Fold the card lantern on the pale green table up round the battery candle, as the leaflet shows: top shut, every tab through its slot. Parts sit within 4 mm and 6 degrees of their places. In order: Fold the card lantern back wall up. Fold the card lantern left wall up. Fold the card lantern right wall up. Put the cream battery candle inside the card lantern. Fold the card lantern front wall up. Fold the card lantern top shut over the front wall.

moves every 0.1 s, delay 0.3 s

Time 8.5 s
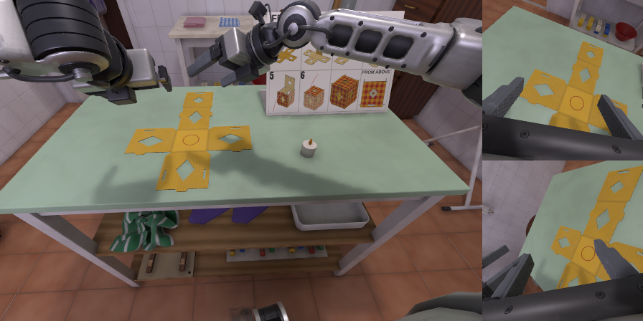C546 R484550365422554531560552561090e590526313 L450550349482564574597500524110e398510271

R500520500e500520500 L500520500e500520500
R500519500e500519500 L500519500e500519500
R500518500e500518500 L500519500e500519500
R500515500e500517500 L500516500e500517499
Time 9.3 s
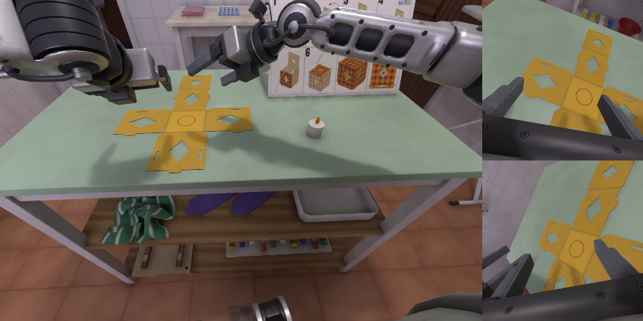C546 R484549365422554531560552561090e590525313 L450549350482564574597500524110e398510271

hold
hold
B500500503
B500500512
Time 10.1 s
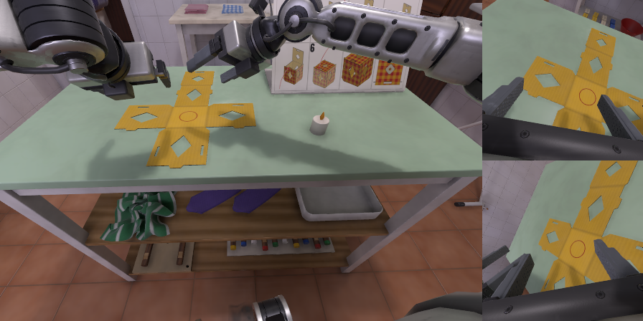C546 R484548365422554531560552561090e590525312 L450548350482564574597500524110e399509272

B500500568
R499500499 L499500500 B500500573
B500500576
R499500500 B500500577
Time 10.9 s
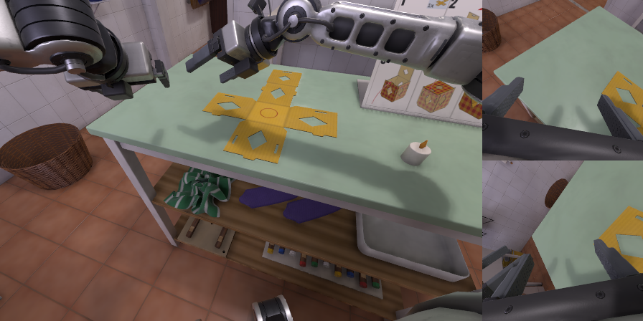C546 R484548365422554531560552561090e592525311 L449548349482564575597500524110e399509274

R501500500 B500500540
L501500500 B500500527
B500500513
R502500500 L502500501 B506500503
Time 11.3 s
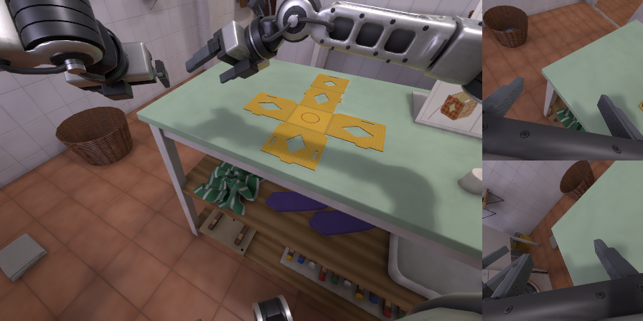C546 R484548365422554531561552561090e591525312 L449548349482564575597499524110e399509272

B520500500
B536500500
B547500500
B549500500
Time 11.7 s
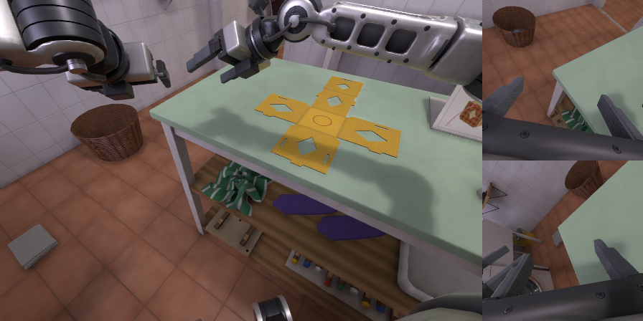C546 R484548365422554532561552561090e590525313 L450547350482564575597500524110e398509270

B543500501
B529500501
B512500499
B500500493
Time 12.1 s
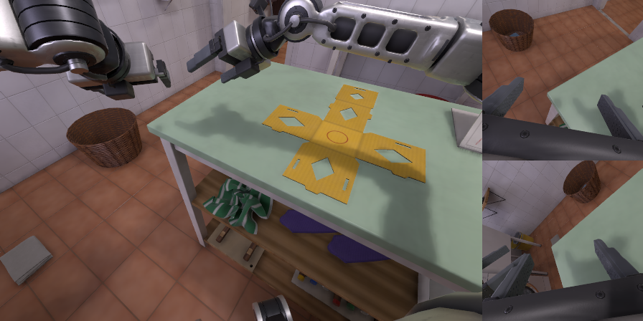C546 R484548365422554531561552560090e590525310 L450548349482564574597500524110e399509268

B497500484
B498500473
R501501501 L501501501 B500500463
B501500453
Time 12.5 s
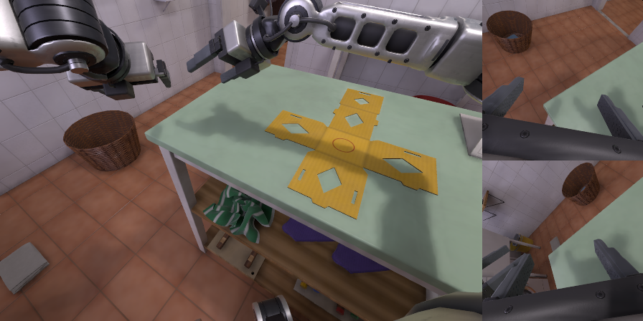C546 R484548365422554531560552561090e589525314 L450548350482564574597500524110e398509271

R501500500 B501500444
R501500500 B500500436
L501500500 B500500430
R501500500500501500500 B500500425
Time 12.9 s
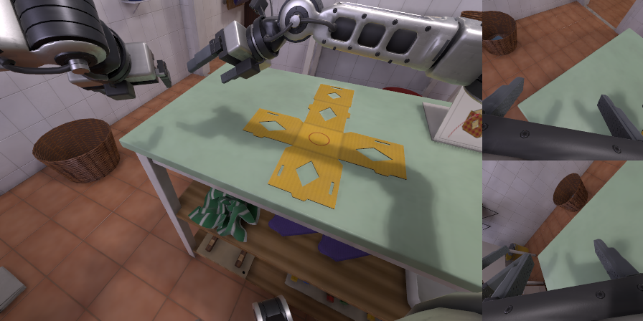C546 R484548365422554532561552561090e588525315 L450548350482564574597500524110e397509269

L501500500500501500500 B500500422
B500500420
L500499500 B500500419
B500500419
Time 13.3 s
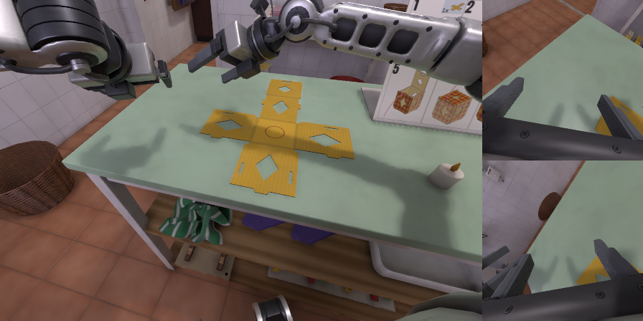C546 R485548365422554532561552560090e588525315 L450548350482564574597500524110e397509268

B500500422
B500500426
B500500432
B500500438
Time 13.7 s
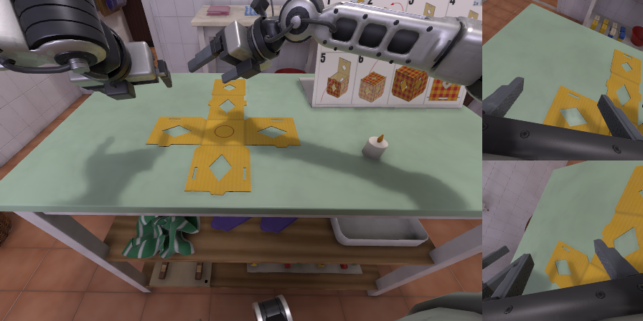C546 R485548365422554532561552560090e588525315 L450548350482564574597500523110e397509268

B500500446
R499500500 L499500500 B500500455
B500500465
L499500499 B500500476
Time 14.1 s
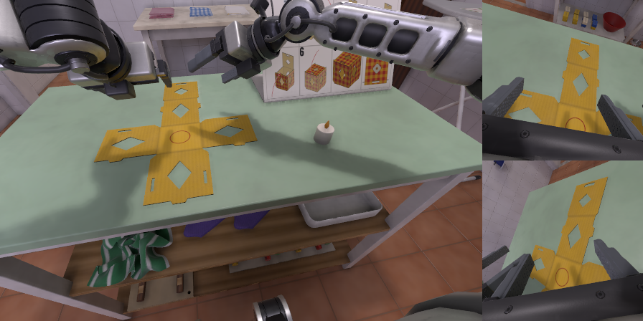C546 R485548365422554532561552560090e588525314 L450548350482564575597500523110e397509269

R499500500 B500500487
R498500500500499500500 L498500499500499500500
hold
hold
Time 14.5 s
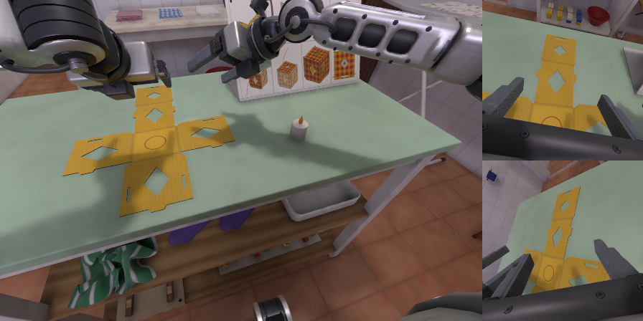C546 R484548365422554532561552560090e590525313 L450548350482564575597500523110e398509271

hold
R488504504497501504500 L499512504500499500500
R474508509493503508500 L497524508499498500500
R464512513490504510500 L495535512498497500500
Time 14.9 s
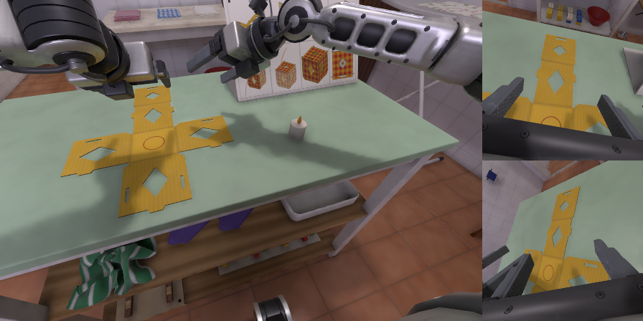C546 R484548365422554531560552561090e590525313 L450548349482564574597500524110e398509271

R460511514490505511500 L495538513499497499500
R459513515490505512500 L495539513499497499500
R460514515489505513500 L495536512499498500500e507514509
R465515516489505512500 L497529509499498500500e506510507
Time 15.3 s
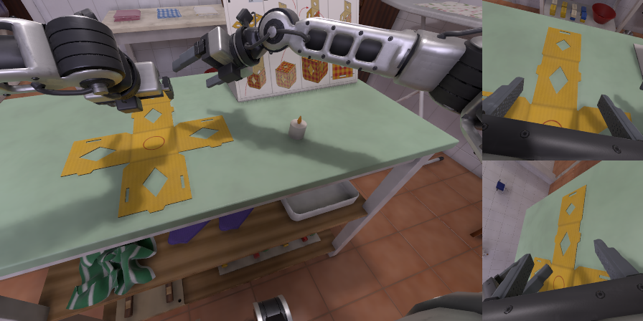C546 R473551369417548529556564552090e582528316 L448558353479566573596500527110e399513274

R470516516490504511500 L499522505
R477518517491504511500 L499517502
R484519516492503509500 L500512500
R492512510495502506500 L501506500
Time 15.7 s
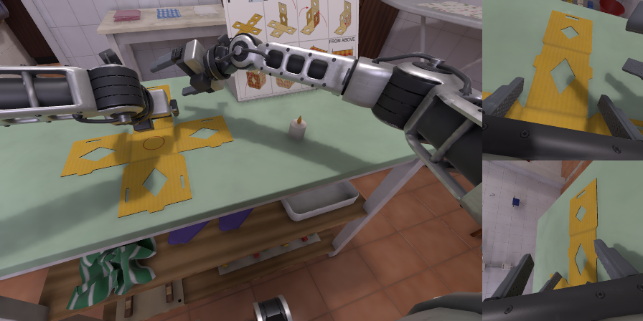C546 R457557375412538528547580537090e567537320 L446572358477567571595500531110e402520277

R497504504
hold
hold
R500501500 L501505500499500499460
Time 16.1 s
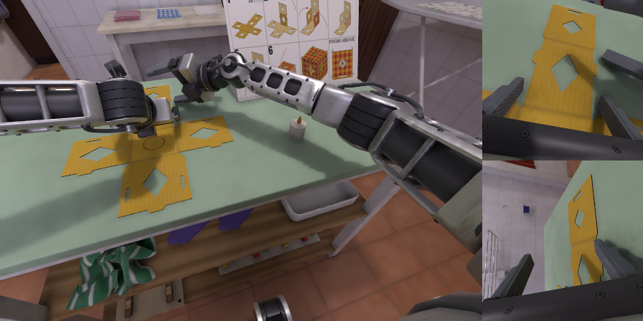C546 R451564380409531528538588527090e556548319 L446576358477566571595500531110e402523278

L501505500499500499460
L501505500499500499460
L501505500499500499490
L501504499499501500490
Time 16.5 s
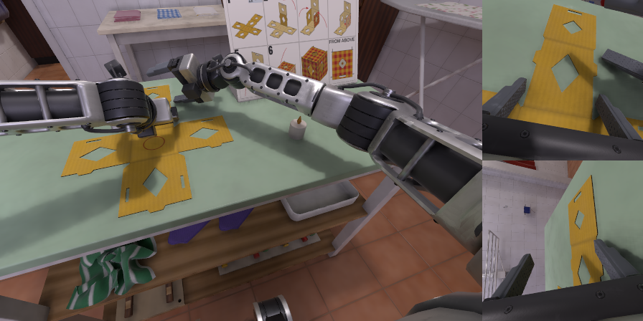C546 R451564381409531528538588527090e556548319 L446576358477566571595500531096e402523278

L501498499501501500490
R499500501 L501492499504500501500
R496499501499499501500 L500486499507500502500
R492498500497497503500 L500486499508500503500
R485500499497495503500 L500492499506500502500
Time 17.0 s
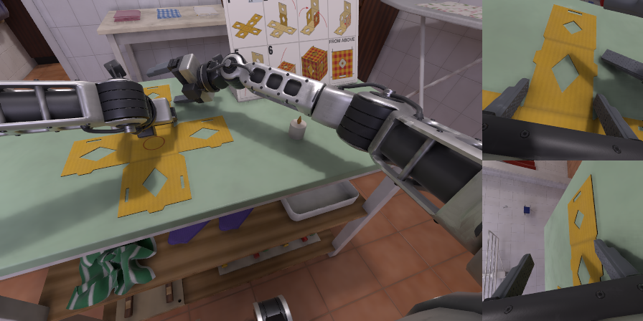C546 R451564380409531528538588527090e556548319 L446576358477566572595500530096e402523278

R480501499498494503500 L500498500
R479500498499494502500 L499502500500500500500
R483500498500496501500 L500503500499500500514
R490499499500498500500 L500502500
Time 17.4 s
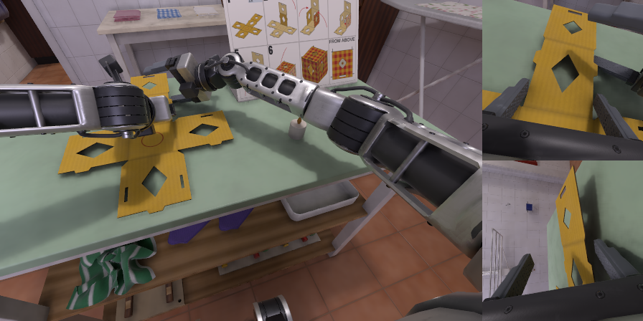C546 R447563381407529523535590526090e550549318 L447571357475557578595500530096e401522277

hold
hold
L501499499
L502494493498500499500
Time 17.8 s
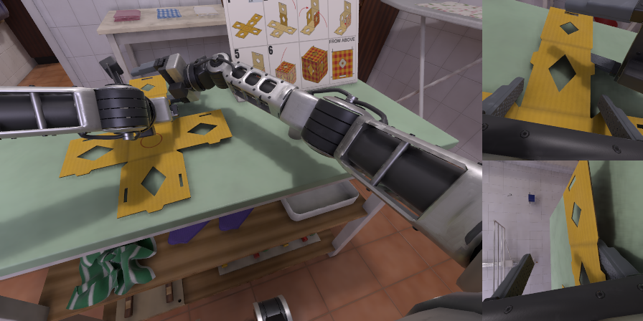C546 R440564380405527517531591527090e540549316 L447572357475558578595500530110e401522277

L504490486497500499500
L506495480496500499500
L508506478496500499500e498497498
L506516484497500499500e501502501
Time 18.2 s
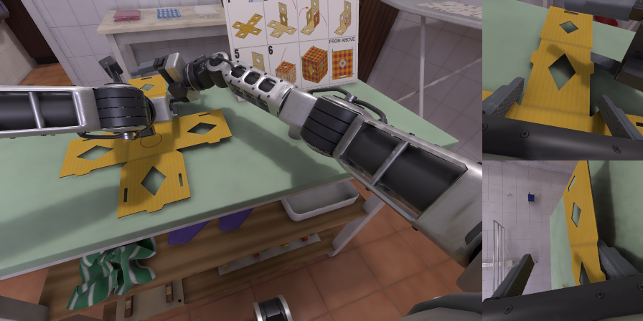C546 R440563380405528517531591527090e540549316 L447571356475559577595500530110e401522277

R500500500501499500496 L503520492497500499500
R501498498503497499500 L501514497
R501495495506495499493 L500506499
R502492492511492498500 L500502500
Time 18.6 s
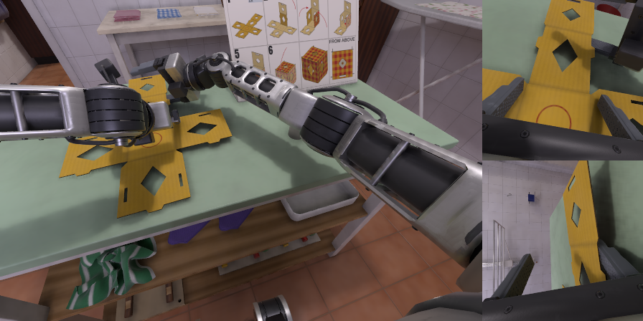C546 R440563380405527517531591527090e540549317 L449572348476563574595500530110e400521276

R503491490514489498493
R505490488515487497500
R506490488515487497492
R506491488515488497500
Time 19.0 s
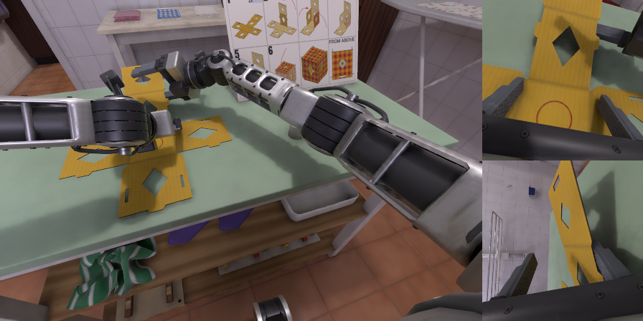C546 R441562378405528513531587538079e540548317 L450575348477564573595500530110e400522276

R505492487515488498493
R505493487515487497500
R506494487514487497493
R507494487514488497500
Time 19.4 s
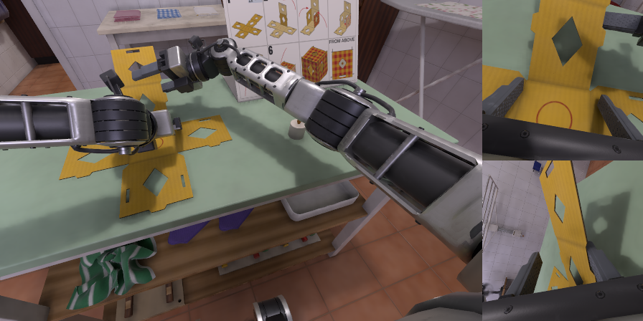C546 R443558373405530501525575561064e542546318 L450575348477564573595500530110e400522276

R507495487515488497492
R507496487515487497500
R506497487515487498493
R507498487515488498500
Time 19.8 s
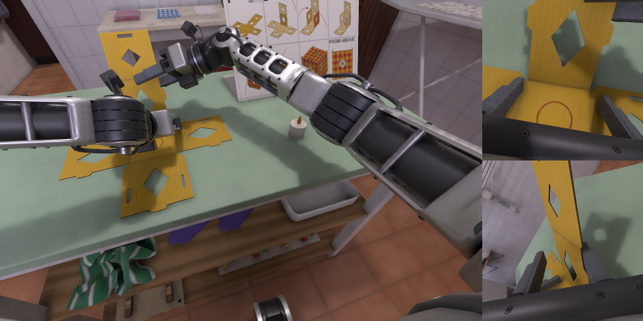C546 R446555367407535491515559579050e544544319 L450575348477564573595500530110e400522276

R507499487515488497493
R506500487514487497500
R506500487514487497492
R506501488515487497500
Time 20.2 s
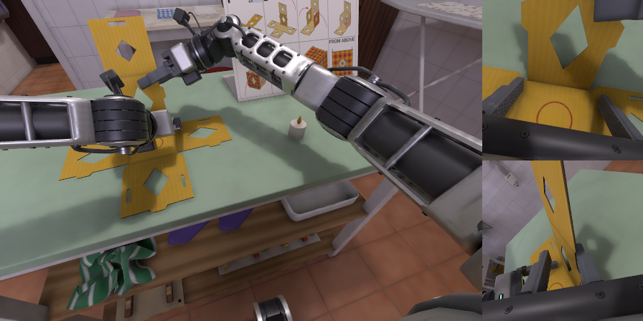C546 R448553362411541483500539592036e546542319 L450575348477564573595500530110e400522276

R506502489515488497488
R505503490515488497500
R504503492514488497500
R502502496508492499500
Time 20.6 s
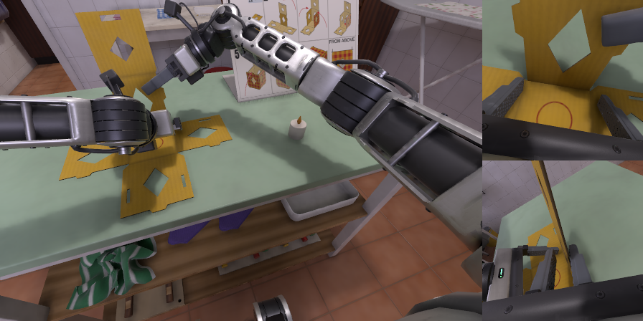C546 R451553356417550477484518597021e547540320 L450575348477564573595500530110e400522276

hold
R500501500500500500500
R500500500500501500492
hold
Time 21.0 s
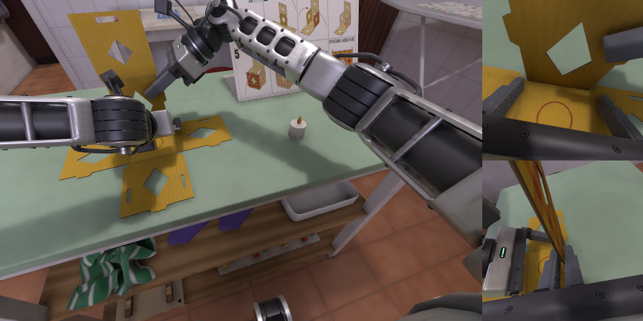C546 R453554353422557474469501595008e548538320 L450575348477564573595500530110e400522276

R500500500500500500500
hold
hold
hold
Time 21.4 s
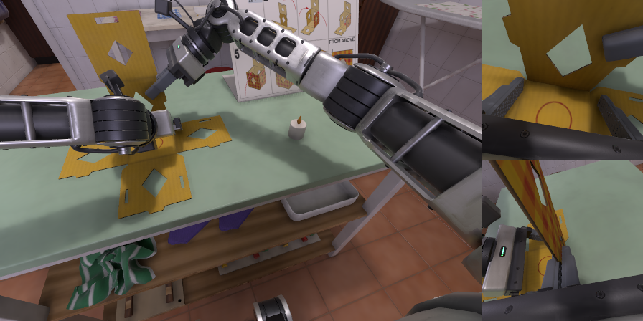C546 R453554353422557474469501595001e548539320 L450575348477564573595500530110e400522276

hold
hold
R498500501
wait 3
R499501500 L495491496500503500480
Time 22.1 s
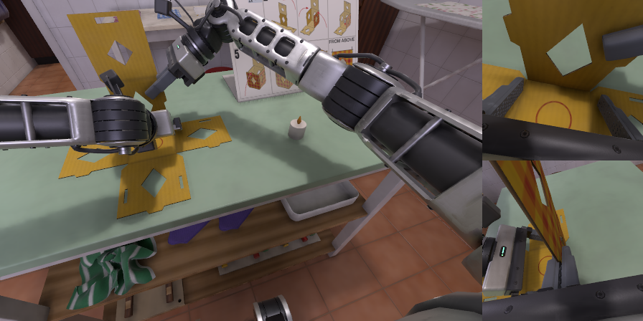C546 R453554353422557474469501595001e547538320 L450575348477564573595500531110e400522276

L488481491500507500460
L476477487500512500464
L467482486500516500476
L462487487500519500500
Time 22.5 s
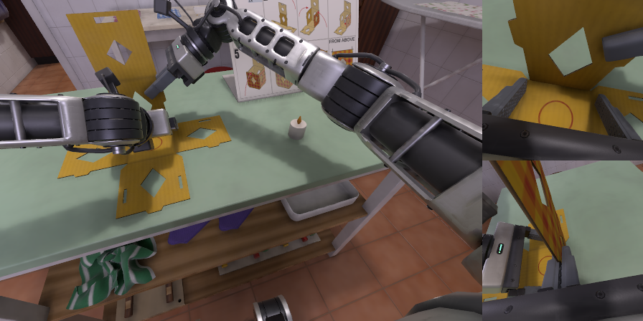C546 R453554353422557474469501595001e547538320 L448573346479564574596500528086e399522275

L460492487500519500482e468501439
R502500501499500503500 L459495487500519500500e476501441
R505499502498500506500 L460495487500519500482
R506499503498500507500 L462495488500518500500
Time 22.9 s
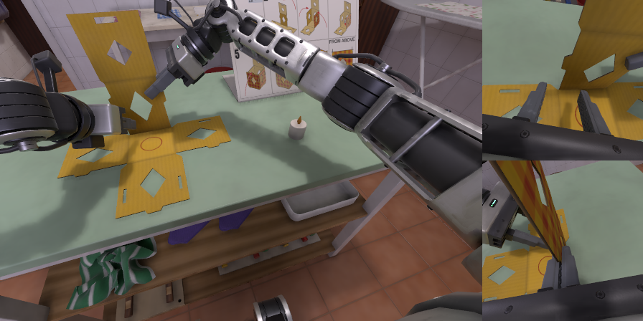C546 R453554353422557474469501595001e547538320 L434566341497564577600500504033e384520255

R506499502498500507500 L464496488500517500489
R504500501498500505500 L465503489500517500500
R502500501 L467511490500516501500
L473520493500513501500
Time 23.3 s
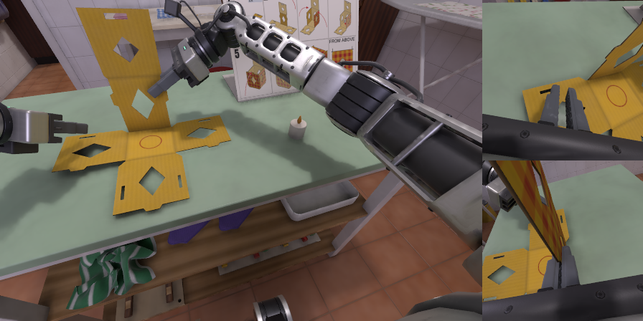C546 R454554354418550473469501595001e550541320 L418564335517564575598500478000e376521232

L481526496500510500500
L495522500500506500500
L509513503500503500500
R498501499501500498500 L519494506
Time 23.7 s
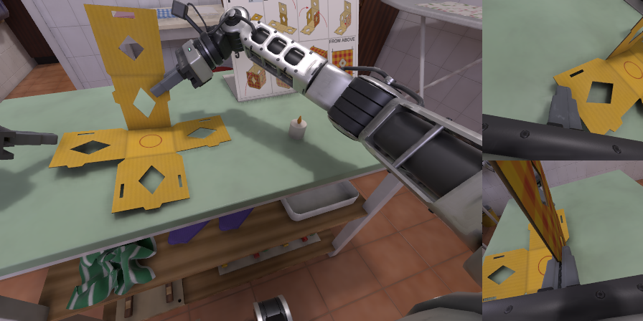C546 R455553354416547472469502595001e551543320 L405569331532564570591500458000e374525223

R495502498503500494500 L523476508500499501500
R493502497503500492500 L525464508499497501500
R493502497502500493500 L526464508497496501500e503482515
R495501498501500496500 L528469509496495502500e505478520
